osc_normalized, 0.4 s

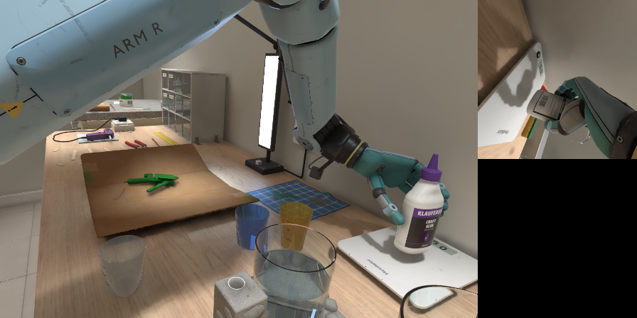R 920 -119 902, -23 -83 -51, 97 -26 0, 58, tips 16 10 124, 21 83 125, 4 83 125, -12 83 121, -27 83 110. Camera 411 -321 1133, 52 80 -31, 85 -53 6

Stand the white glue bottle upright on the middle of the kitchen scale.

[-0.001, -0.004, -0.056, 0.006, 0.008, 0.000, 0.10, 0.000, 0.000, 0.000, 0.000, 0.000, 0.000, 0.000, 0.000, 0.000, 0.000, 0.000, 0.000, 0.000, 0.000, 0.000]
